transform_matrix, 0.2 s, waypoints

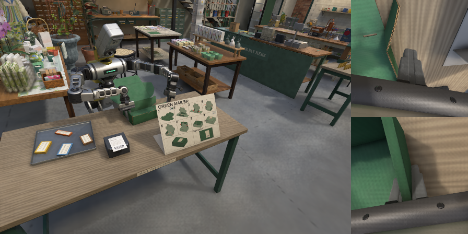R 464 -83 23, 33 -5 -94, -15 -99 0, 9. L 614 152 114, 5 -27 -96, 87 -46 18, 0. Base. Camera 1441 -653 806, -56 61 -56, 70 71 7
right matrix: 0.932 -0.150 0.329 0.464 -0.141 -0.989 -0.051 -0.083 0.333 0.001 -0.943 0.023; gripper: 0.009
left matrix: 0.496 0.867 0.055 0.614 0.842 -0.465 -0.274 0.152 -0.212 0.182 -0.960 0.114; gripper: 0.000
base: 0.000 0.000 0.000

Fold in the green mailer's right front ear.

right matrix: 0.916 -0.157 0.370 0.468 -0.145 -0.988 -0.060 -0.085 0.375 0.002 -0.927 0.012; gripper: 0.004
left matrix: 0.422 0.903 0.084 0.633 0.880 -0.385 -0.279 0.159 -0.219 0.191 -0.957 0.078
